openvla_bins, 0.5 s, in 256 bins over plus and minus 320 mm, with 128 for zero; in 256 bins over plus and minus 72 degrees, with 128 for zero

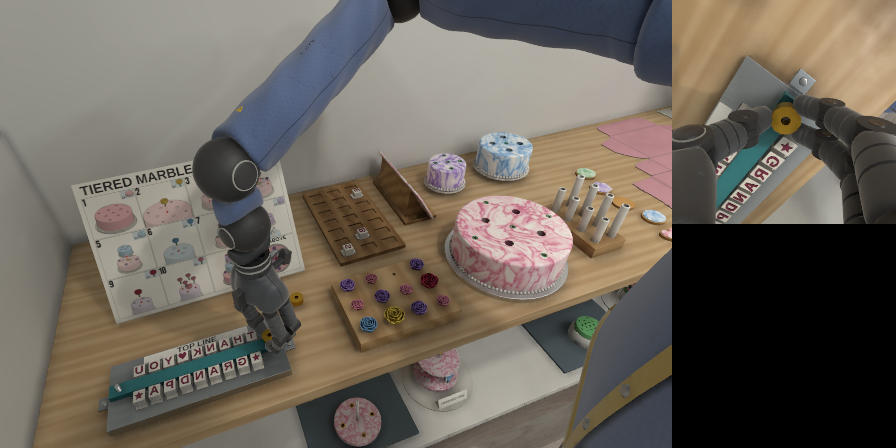R -128 207 789, 3 77 63, 80 36 -48, 17, tips 0 -22 176, 15 18 178, -15 18 177. Camera 1563, -3 -77 -64

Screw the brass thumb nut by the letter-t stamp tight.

128 128 128 131 198 185 4 128 128 128 128 128 128 128 128 128
